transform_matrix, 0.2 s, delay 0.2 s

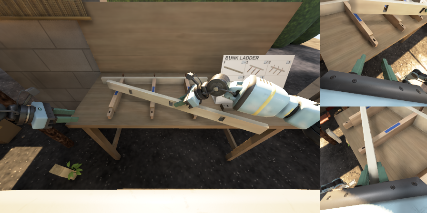R 568 -91 132, 26 62 -74, 92 -39 0, 22. L 477 394 143, 49 -51 -71, -71 -70 1, 46. Base. Head 0 48. Camera 184 0 531, 67 0 -74, 0 -100 0
right matrix: 0.288 0.921 0.261 0.568 0.680 -0.389 0.622 -0.091 0.674 -0.002 -0.738 0.132; gripper: 0.022
left matrix: 0.503 -0.712 0.490 0.477 -0.501 -0.702 -0.506 0.394 0.705 0.009 -0.710 0.143; gripper: 0.046
base: 0.000 0.000 0.000
head: -0.002 0.839

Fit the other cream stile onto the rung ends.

right matrix: 0.152 0.979 0.138 0.547 0.717 -0.205 0.666 -0.058 0.680 -0.002 -0.733 0.119; gripper: 0.000
left matrix: 0.503 -0.712 0.491 0.476 -0.501 -0.702 -0.506 0.394 0.705 0.009 -0.709 0.143
head: -0.003 0.839
